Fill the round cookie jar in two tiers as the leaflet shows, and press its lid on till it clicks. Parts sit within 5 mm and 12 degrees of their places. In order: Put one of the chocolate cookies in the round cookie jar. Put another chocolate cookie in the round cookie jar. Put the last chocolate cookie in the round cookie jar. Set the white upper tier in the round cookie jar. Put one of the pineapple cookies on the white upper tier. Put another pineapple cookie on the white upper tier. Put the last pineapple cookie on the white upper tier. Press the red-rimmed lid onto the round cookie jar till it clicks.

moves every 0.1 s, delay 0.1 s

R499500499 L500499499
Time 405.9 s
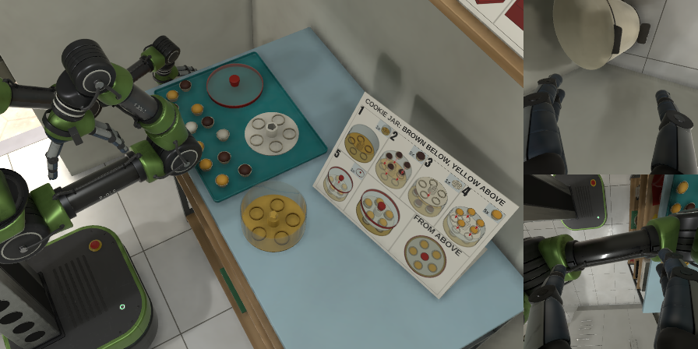C558 R407724402500600500587500549126t500425646i512574647m488574647e445749426 L418877592531588537421545459126t500575645i512426647m488426647e356811516

L502491502
L506478506
L509463511500499500500
L512452513501498499500
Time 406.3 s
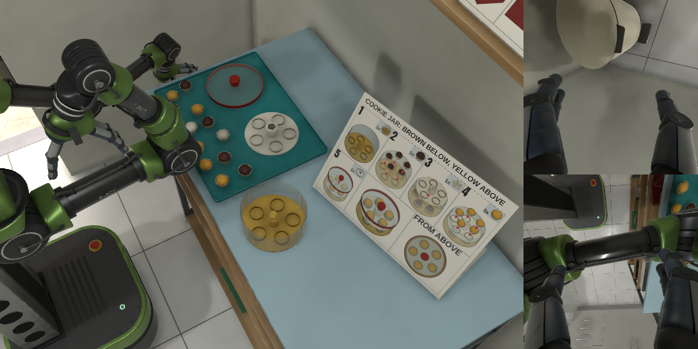C558 R407724402500600500587500549126t500425646i512574647m488574647e445749426 L420873594531588536421545459126t500575645i512426647m488426647e357810517

L512451513
L510455510
L507468507500499500500
hold
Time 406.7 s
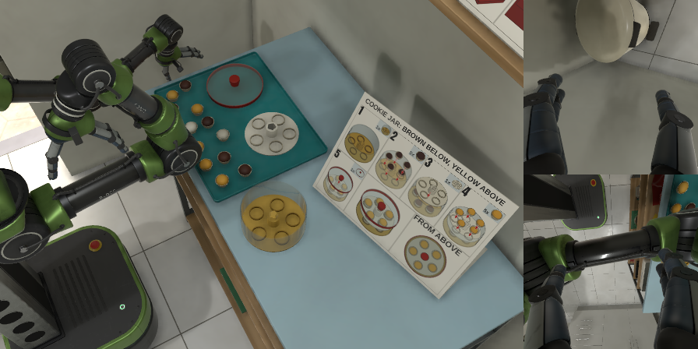C558 R407724402500600500587500549126t500425646i512574647m488574647e445749426 L423857598531587538422546458126t500575645i512426647m488426647e361804520

L501493501
hold
hold
hold
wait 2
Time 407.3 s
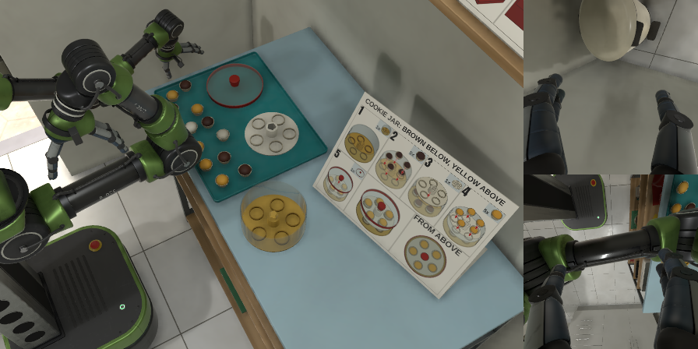C558 R407724402500600500587500549126t500425646i512574647m488574647e445749426 L424854599531587538422546458126t500575645i512426647m488426647e362802522

L499498498
hold
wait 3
R500497499 L499497499
R500494499e500496499 L499493499e501492501
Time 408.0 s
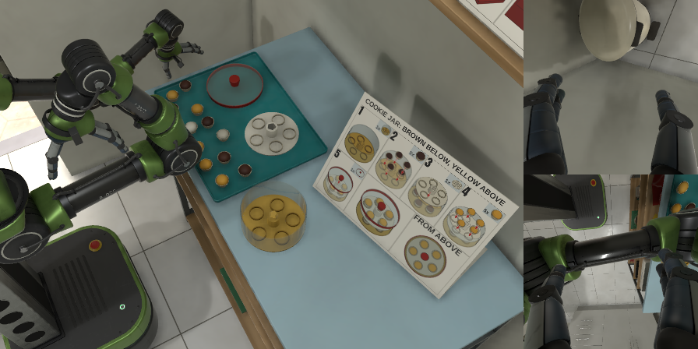C558 R407724402500600500587500549126t500425646i512574647m488574647e445749426 L424854599531587538422546458126t500575645i512426647m488426647e362803521

R499489498e500491499 L499489499e501487501
R499485498e500487499 L499484500e501482501
R499482498e500484499 L499481499e501479501
R499477499e500480500 L499476499e502475501
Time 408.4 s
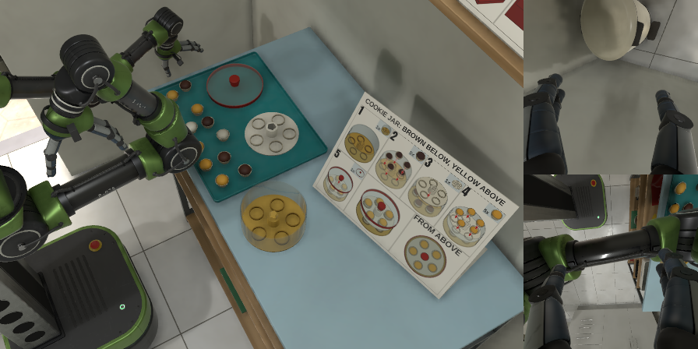C558 R407721402500600500587500549126t500425646i512574647m488574647e445746426 L424851599531587538422546458126t500575645i512426647m488426647e362800521

R499473499e500475500 L500472499e502472501
R499469499e500471500 L500468499e502471501
R499467499e501469500 L500466499e502471502
R499469499e501472500 L499468499e502471501
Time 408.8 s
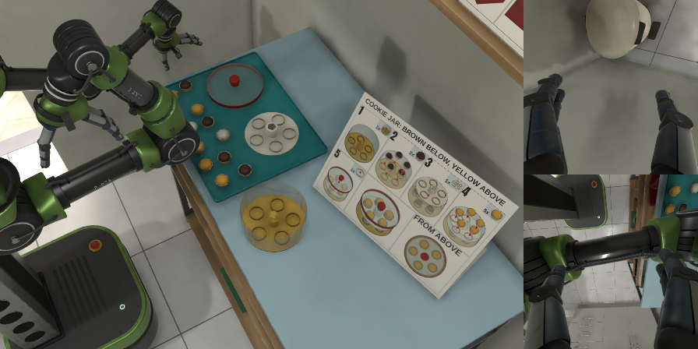C558 R407712402500600500587500549126t500425646i512574647m488574647e445737426 L424842599531587538422546458126t500575645i512426647m488426647e362791521

R499471499e500473499 L499470499e501471501
R500472498e500474499 L499470499e501471501
R500474498e500476499 L499472499e502471501
R499472498e500474499 L499471499e502471501
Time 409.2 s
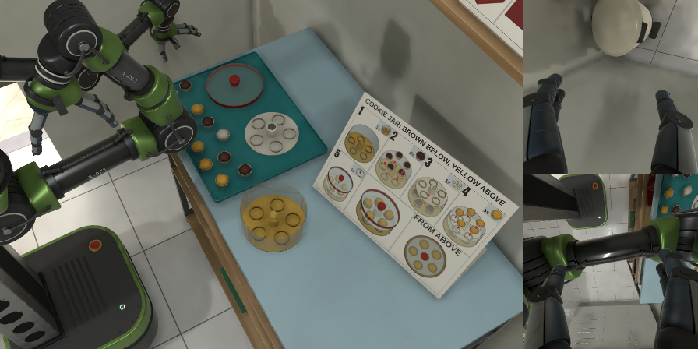C558 R407701402500600500587500549126t500425646i512574647m488574647e445726427 L424832599531587538422546458126t500575645i512426647m488426647e362782522

R499473499e500475500 L500473499e502471501
R499472499e500474500 L500472499e502471501
R499474499e500477500 L500473499e502471501
R499473499e500476499 L499472499e501471501
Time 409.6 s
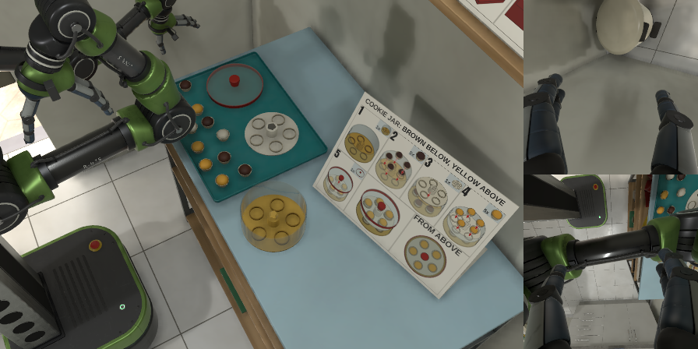C558 R407692402500600500587500549126t500425646i512574647m488574647e445717426 L424822599531587538422546458126t500575645i512426647m488426647e362772522

R499473499e500475499 L499471499e501471501
R499473498e500475499 L499472499e501471501
R499472498e500475499 L499471499e502471501
R499473498e500476499 L499473499e502471501
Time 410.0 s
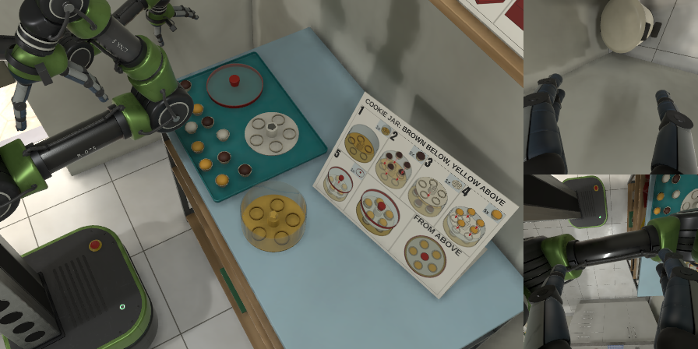C558 R407682402500600500587500549126t500425646i512574647m488574647e445708427 L424813599531587538422546458126t500575645i512426647m488426647e362763521

R500472499e500475499 L499472499e502471501
R500474499e500476499 L499473499e502471501
R499473499e500475500 L499472499e502471501
R499473498e500475500 L500471499e502471501
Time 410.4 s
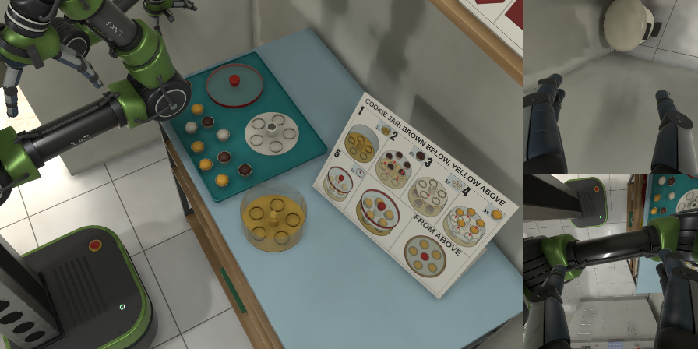C558 R407673402500600500587500549126t500425646i512574647m488574647e445698426 L424803599531587538422546458126t500575645i512426647m488426647e362754521

R499474498e500476500 L500472499e502471501
R499474498e500476499 L500473499e502471501
R499474499e500476499 L499473499e502471501
R499472499e500474500 L499471499e501471501
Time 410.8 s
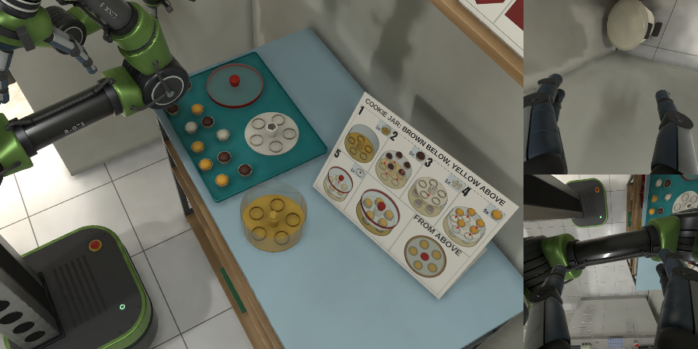C558 R407664402500600500587500549126t500425646i512574647m488574647e445689426 L424794599531587538422546458126t500575645i512426647m488426647e362744522

R499473499e500475500 L499472499e501471501
R499473498e500475499 L499472499e502471501
R499474498e500476499 L499473499e502471501
R499473498e500475499 L499472499e502471501
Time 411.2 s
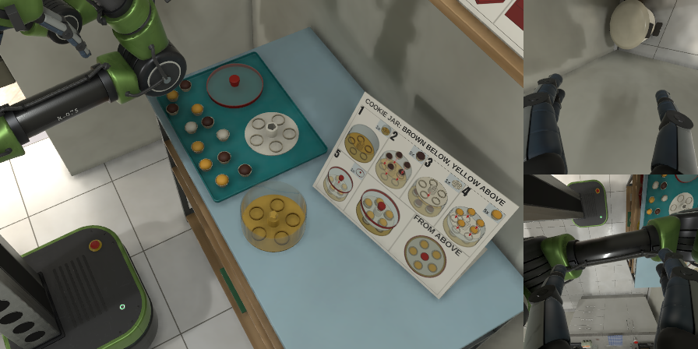C558 R407654402500600500587500549126t500425646i512574647m488574647e445680427 L424785599531587538422546458126t500575645i512426647m488426647e362735522

R499472499e500475500 L499471498e502471501
R499472499e500475500 L499472498e502471501
R499474499e500476499 L499473498e502471501
R499477498e500479499 L499476499e502471501
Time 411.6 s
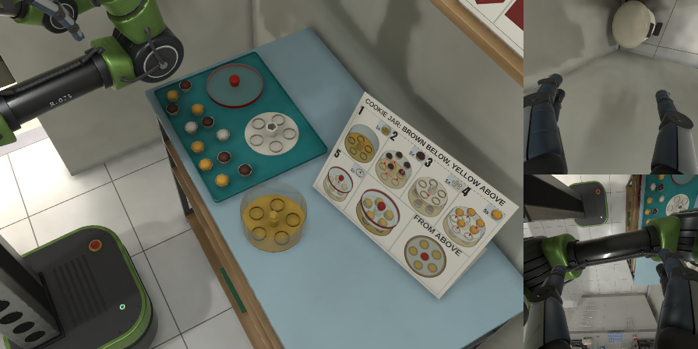C558 R407645403500600500587500549126t500425646i512574647m488574647e445670427 L424775599531587538422546458126t500575645i512426647m488426647e362726521

R499480498e500483499 L500479499e502472501
R500484498e500487499 L500484499e502478501
R500489498 L500488499e502484501
R499494499 L499493499
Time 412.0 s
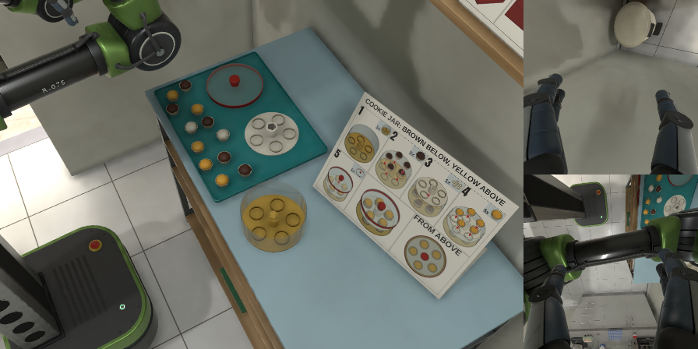C558 R407638402500600500587500549126t500425646i512574647m488574647e445663426 L424768599531587538422546458126t500575645i512426647m488426647e362717521

R499497499
hold
hold
B500499499
